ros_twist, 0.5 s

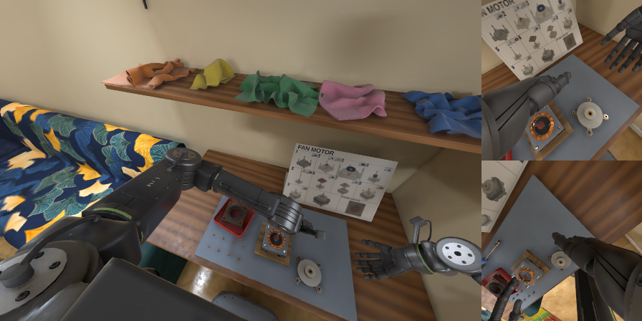R 384 -256 219, 0 94 -34, 0 -34 -94, 25, tips 58 74 73, 27 108 93, 5 115 98, -17 109 94, -38 91 81. L 356 -107 200, -40 -33 -86, -91 22 34, 26, tips 58 -73 73, 27 -108 93, 4 -115 98, -17 -108 93, -37 -88 85. Base. Camera 130 25 753, 66 23 -71, 33 -94 0

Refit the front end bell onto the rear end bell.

right_twist: {linear: {x: -0.001, y: 0.001, z: 0.000}, angular: {x: 0.00, y: 0.01, z: 0.00}}
right_gripper: {position: 0.025}
right_thumb: {thumb_x: 0.000, thumb_y: 0.000, thumb_z: 0.000}
right_index: {index_x: 0.000, index_y: 0.000, index_z: 0.000}
right_middle: {middle_x: 0.000, middle_y: 0.000, middle_z: 0.000}
right_ring: {ring_x: 0.000, ring_y: 0.000, ring_z: 0.000}
right_little: {little_x: 0.000, little_y: 0.000, little_z: 0.000}
left_twist: {linear: {x: -0.039, y: -0.102, z: -0.053}, angular: {x: 0.26, y: -0.78, z: -1.10}}
left_gripper: {position: 0.025}
left_thumb: {thumb_x: 0.000, thumb_y: 0.000, thumb_z: 0.000}
left_index: {index_x: 0.000, index_y: 0.000, index_z: 0.000}
left_middle: {middle_x: 0.000, middle_y: 0.000, middle_z: 0.000}
left_ring: {ring_x: 0.000, ring_y: 0.000, ring_z: 0.000}
left_little: {little_x: 0.000, little_y: 0.000, little_z: 0.000}
cmd_vel: {linear: {x: 0.000, y: 0.000}, angular: {z: 0.000}}
